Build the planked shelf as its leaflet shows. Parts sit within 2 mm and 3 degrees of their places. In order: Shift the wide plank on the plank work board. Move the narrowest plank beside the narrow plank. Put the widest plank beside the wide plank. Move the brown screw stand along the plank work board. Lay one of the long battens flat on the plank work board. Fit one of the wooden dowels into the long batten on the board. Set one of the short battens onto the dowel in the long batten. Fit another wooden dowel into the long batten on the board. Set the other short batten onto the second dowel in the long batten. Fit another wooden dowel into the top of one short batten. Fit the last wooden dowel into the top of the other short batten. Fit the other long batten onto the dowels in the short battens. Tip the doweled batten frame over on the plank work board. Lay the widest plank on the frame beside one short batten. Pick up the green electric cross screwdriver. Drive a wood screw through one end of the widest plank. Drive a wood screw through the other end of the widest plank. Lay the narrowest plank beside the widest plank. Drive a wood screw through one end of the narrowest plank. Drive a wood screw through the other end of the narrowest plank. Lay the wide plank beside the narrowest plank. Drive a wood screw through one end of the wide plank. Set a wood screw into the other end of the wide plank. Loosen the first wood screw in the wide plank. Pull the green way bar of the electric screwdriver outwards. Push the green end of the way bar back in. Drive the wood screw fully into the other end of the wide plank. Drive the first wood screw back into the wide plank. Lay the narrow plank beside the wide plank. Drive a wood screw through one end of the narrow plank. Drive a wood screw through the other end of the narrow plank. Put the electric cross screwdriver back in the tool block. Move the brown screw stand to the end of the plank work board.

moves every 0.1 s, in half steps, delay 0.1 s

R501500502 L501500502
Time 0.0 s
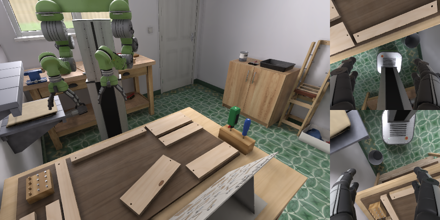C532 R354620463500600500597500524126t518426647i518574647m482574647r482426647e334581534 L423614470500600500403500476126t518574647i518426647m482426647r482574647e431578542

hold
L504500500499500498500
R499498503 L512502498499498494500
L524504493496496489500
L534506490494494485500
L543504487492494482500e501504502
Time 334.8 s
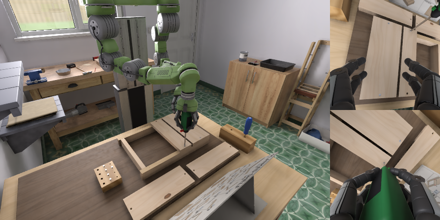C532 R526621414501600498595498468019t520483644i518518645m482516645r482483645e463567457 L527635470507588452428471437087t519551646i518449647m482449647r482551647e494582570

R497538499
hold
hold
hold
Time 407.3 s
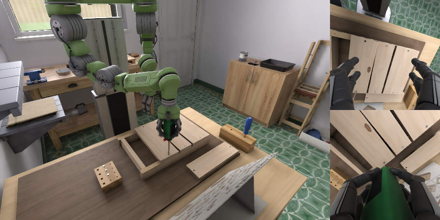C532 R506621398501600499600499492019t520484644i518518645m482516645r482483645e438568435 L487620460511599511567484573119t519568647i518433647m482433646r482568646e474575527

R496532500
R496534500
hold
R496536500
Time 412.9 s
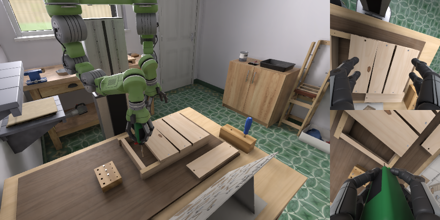C532 R475619389501600498595499470019t520484644i518518646m482516645r482483645e417573439 L488621459511599511567484573119t519568647i518433647m482433646r482568646e474575527

hold
B495500500
B483500500
B467499501
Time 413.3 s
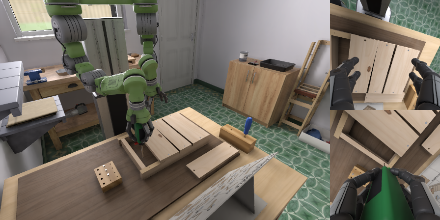C532 R475619389501600498595499470019t520484644i518518646m482516645r482483645e417573440 L488621459511599512567484573119t519568647i518433647m482433646r482568646e474575527

B456499501
B453499501
B459500501
B473499501
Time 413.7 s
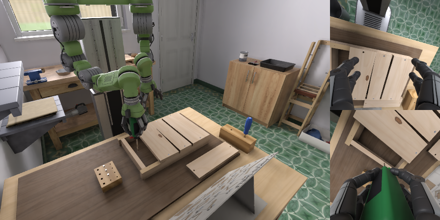C532 R466619403501600498595499470019t520484644i518518646m482516645r482483645e407573453 L478620472511599511567484573119t519568647i518433647m482433646r482568646e465575541

hold
hold
hold
hold
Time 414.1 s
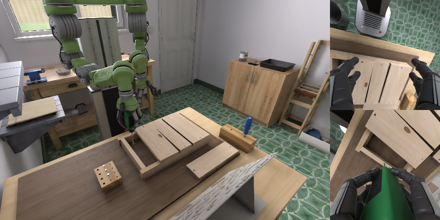C532 R461618409501600498595498470019t520484644i518518646m482516645r482483645e404573457 L474620479511599511566484573119t519568647i518433647m482433646r482568646e461576545

hold
hold
hold
hold
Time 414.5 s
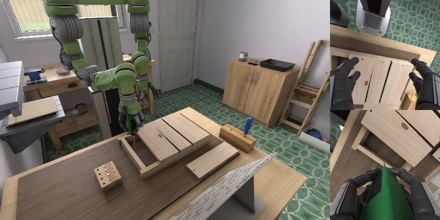C532 R462619407501600498595499470019t520484644i518518646m482516645r482483645e404573458 L475621477511599512566484573119t519568647i518433647m482433646r482568646e461575546

hold
R504502491
R500500496
R486500492500498500500
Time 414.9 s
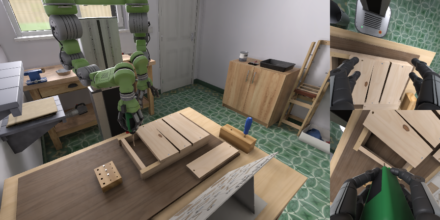C532 R462619408501600498595499470019t520484644i518518646m482516645r482483645e404573458 L474621478511599511566484573119t519568647i518433647m482433646r482568646e461576545

R468500484
R445504469499494498500
R429508456499492498500
R418514445499488498500
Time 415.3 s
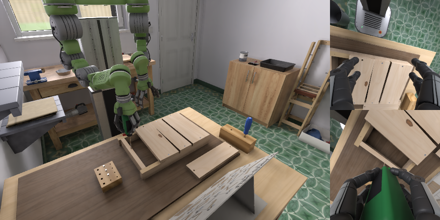C532 R456620404501600498596498472019t520484644i518518646m482516645r482483645e402574457 L475621478511599511566484573119t519568647i518433647m482433646r482568646e461575546

R415516440500482500500
R417508444500478500500
R421496451497478499500
R431496463497482499500
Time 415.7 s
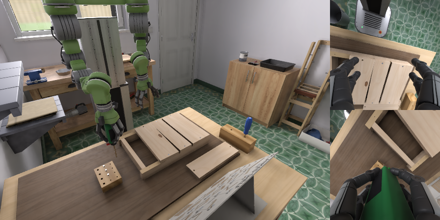C532 R440623392502600499599497483019t520484644i518518646m482516645r482483645e396577455 L475621477511599512566484573119t519568647i518433647m482433646r482568646e461576545

R441504474498488501500
R464514486
R484522496
R498516501500498500500
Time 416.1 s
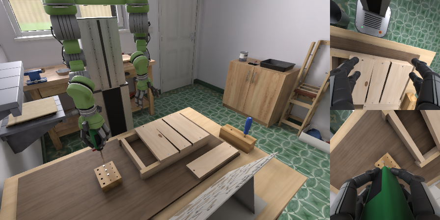C532 R428624386503600498600497493019t520484644i518518646m482516645r482483645e392579454 L474621478511599511566484573119t519568647i518433647m482433646r482568646e461576546

R500506500
hold
hold
hold
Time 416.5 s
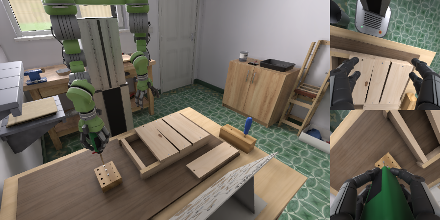C532 R428627385503600499600497494019t520484644i518518646m482516645r482483645e392580454 L475621477511599512566484573119t519568647i518433647m482433646r482568646e461576545

hold
R500496504
hold
R500496504
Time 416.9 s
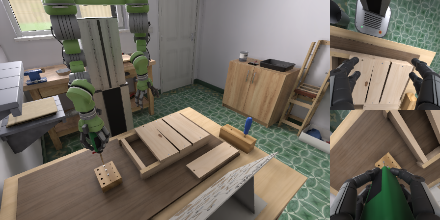C532 R428627385503600498600497493019t520484644i518518646m482516645r482483645e392580454 L474621478511599511566484573119t519568647i518433647m482433646r482568646e461576545

hold
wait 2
R496500505e500508500
R494504506
R496508505
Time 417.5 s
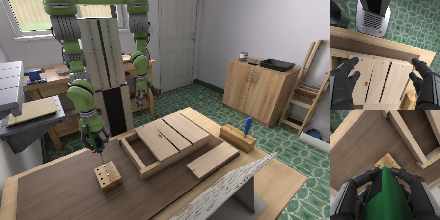C532 R428627386503600498600497493019t520484644i518518646m482516645r482483645e392581454 L474621478511599511566484573119t519568647i518433647m482433646r482568646e461576545

R498508504500498500500
R499508503500488500500
R499508503500474500500
R499510503500466500500
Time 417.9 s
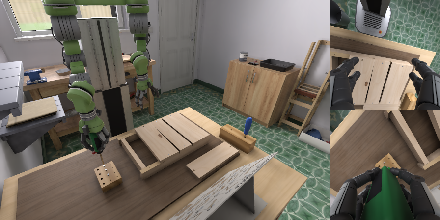C532 R427628386503600498600497496019t520484644i518518646m482516645r482483645e392582455 L474621478511599511566484573119t519568647i518433647m482433646r482568646e461576545

R499510503500468500500
R498506501500480500500
hold
hold
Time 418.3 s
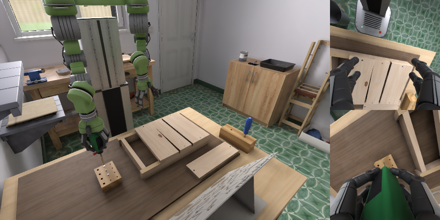C532 R427629386503600499599497516019t520484644i518518646m482516645r482483645e392583454 L474621478511599511566484573119t519568647i518433647m482433646r482568646e461576545

hold
hold
hold
hold
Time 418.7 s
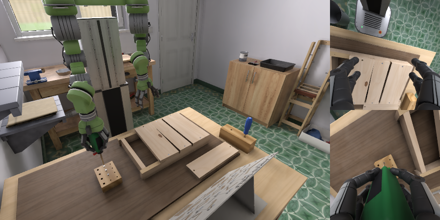C532 R427629386503600499599497517019t520484644i518518646m482516645r482483645e392583454 L474621478511599511566484573119t519568647i518433647m482433646r482568646e461576545

hold
R499490503
R499474503
R500458500
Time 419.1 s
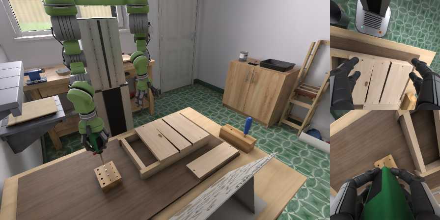C532 R427629386503600499599497517019t520484644i518518646m482516645r482483645e392583454 L474621478511599511566484573119t519568647i518433647m482433646r482568646e461576545

R499452503500498500500
R499454503
R499462503
R499478503
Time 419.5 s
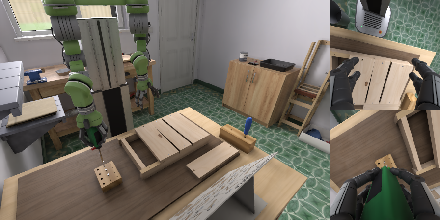C532 R427620386503600499598497518019t520484644i518518646m482516645r482483645e392578454 L474621478511599512566484573119t519568647i518433647m482433646r482568646e461576545

R499490503
hold
hold
hold
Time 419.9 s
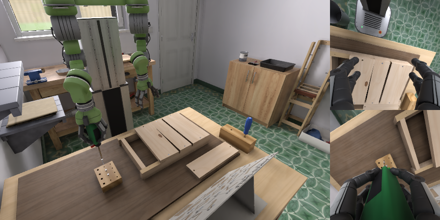C532 R427618386503600499598497518019t520484644i518518646m482516645r482483645e392577453 L474621478511599512566484573119t519568647i518433647m482433646r482568646e461576545

B498500500
B490500500
B476500500
B464500500
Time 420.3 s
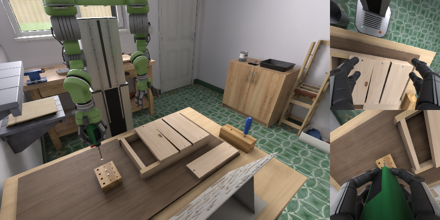C532 R427618387503600499598497518019t520484644i518518646m482516645r482483645e392577454 L474621478511599512566484573119t519568647i518433647m482433646r482568646e460576547

B462500500
B472500500
hold
hold
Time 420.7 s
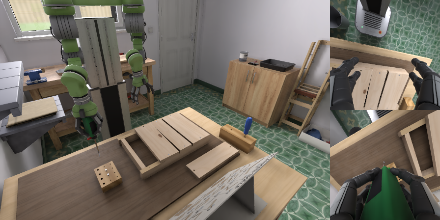C532 R417617400504600498598497518019t520484644i518518646m482516645r482483645e384577466 L465620492512599511566484573119t519568647i518433647m482433646r482568646e452576558

hold
hold
hold
hold
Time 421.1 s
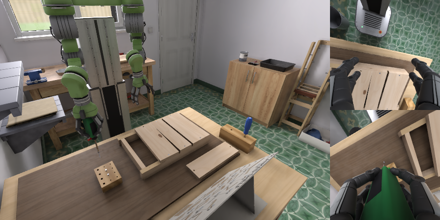C532 R420619397503600500598497518019t520484644i518518646m482516645r482483645e384577465 L467621488511599512566484573119t519568647i518433647m482433646r482568646e452576557

hold
hold
R502498499
hold
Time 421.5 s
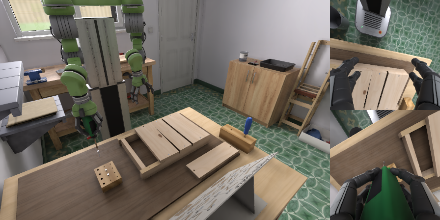C532 R418617400504600499598497518019t520484644i518518646m482516645r482483645e384577466 L465620491511599511566484573119t519568647i518433647m482433646r482568646e452576558

R505500497 L502502496
R512496514 L497514502
R526490538 L491530512
R547484563499502498500 L478536542
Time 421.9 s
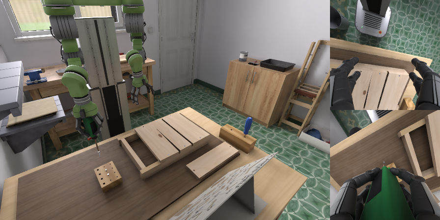C532 R420618399503600499598497518019t520484644i518518646m482516645r482483645e384577466 L466622490511599512566484573119t519568647i518433647m482433646r482568646e452576558

R567480577498502497500 L470534572
R583478584498504497500 L481534584
R591478586498504497500 L502536577
R592480585498504497500 L512536558
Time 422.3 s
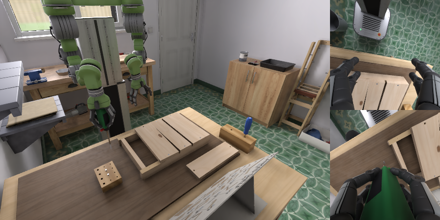C532 R432615413504600498599496516019t520484644i518518646m482516645r482483645e385575473 L461629501512599511566484573119t519568647i518433647m482433646r482568646e453578570

R590482585 L513532539
R585484589e522492515 L508522518
R580484592 L502508508
R573486596503498501500
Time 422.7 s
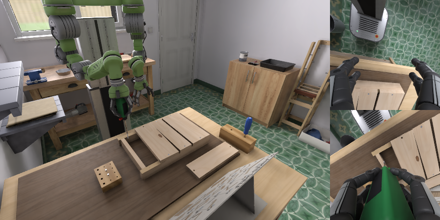C532 R451612431505600496599495514019t520484644i518518646m482516645r482483645e389573477 L464635510511599511566484573119t519568647i518433647m482433646r482568646e451580579

R565484599505496501500
R552490588505496501500
R539494572504496502500
R522508547
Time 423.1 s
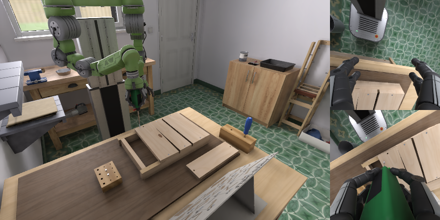C532 R464609449504600498599496516019t520484644i518518646m482516645r482483645e394569480 L464636510511599511566484573119t519568647i518433647m482433646r482568646e451580580

R511518524
R501518506
hold
R498498501
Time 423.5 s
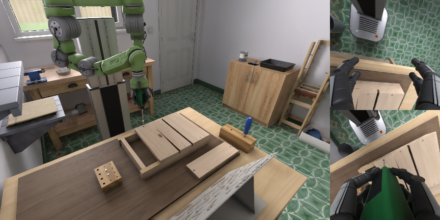C532 R468613456503600499599498517019t520484644i518518646m482516645r482483645e396570481 L464636510511599511566484573119t519568647i518433647m482433646r482568646e451580580

L498500501
Le500488500
R496502505
R492508507
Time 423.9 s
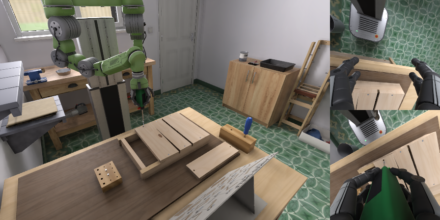C532 R468613456503600499599497517019t520484644i518518646m482516645r482483645e396570481 L464636510511599512566484573119t519568647i518433647m482433646r482568646e450579580

R493516508
R501516506
R503520505
R502520503
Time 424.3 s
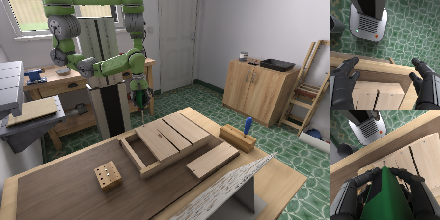C532 R467616457503600499598497517019t520484644i518518646m482516645r482483645e395571482 L464636510511599511566484573119t519568647i518433647m482433646r482568646e450579580

R501512502
hold
hold
R498510501
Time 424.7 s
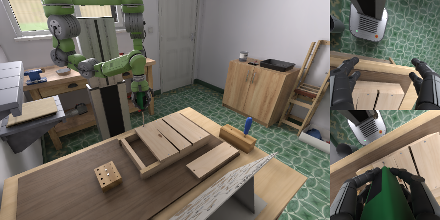C532 R468617458503600499599497517019t520484644i518518646m482516645r482483645e395572482 L464636511511599511566484573119t519568647i518433647m482433646r482568646e450579580

hold
hold
hold
R499508503
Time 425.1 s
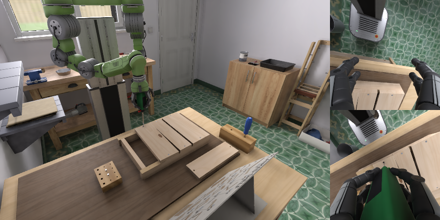C532 R468618457502600499599498517019t520484644i518518646m482516645r482483645e395572482 L464636510511599511566484573119t519568647i518433647m482433646r482568646e450579580

R499512503
R499518503
R500520500
R500522500
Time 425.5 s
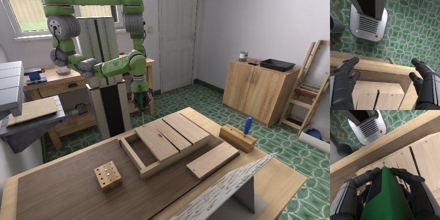C532 R468618458503600498598498517019t520484644i518518646m482516645r482483645e395572482 L464636511511599511566484573119t519568647i518433647m482433646r482568646e450579580

hold
hold
hold
hold
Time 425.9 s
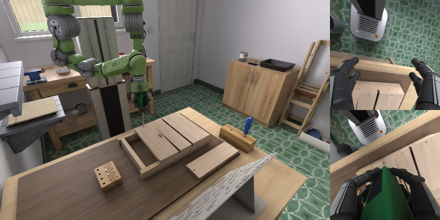C532 R468618458502600498598498518019t520484644i518518646m482516645r482483645e395572482 L464636511511599511566484573119t519568647i518433647m482433646r482568646e450579580

R500524500
hold
hold
hold
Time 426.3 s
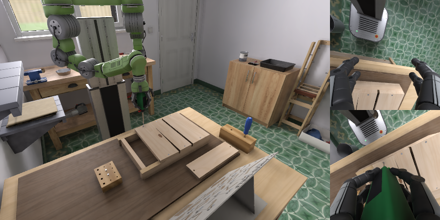C532 R468618458502600499598498518019t520484644i518518646m482516645r482483645e396572482 L464636511511599511566484573119t519568647i518433647m482433646r482568646e450579580

hold
hold
hold
hold
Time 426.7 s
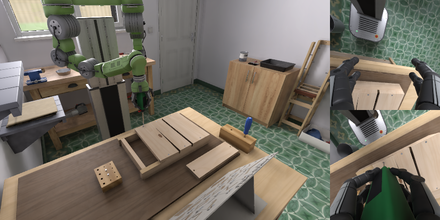C532 R468618458502600499598498518019t520484644i518518646m482516645r482483645e396572482 L464636511511599511566484573119t519568647i518433647m482433646r482568646e450579580

hold
hold
R496512498
R495502496502502496500
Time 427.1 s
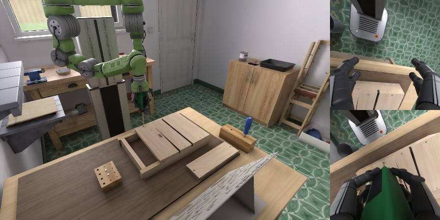C532 R468618458502600499598498518019t520484644i518518646m482516645r482483645e396572482 L464636511511599511566484573119t519568647i518433647m482433646r482568646e450579580

R497492495
R495484496
R497482499
hold
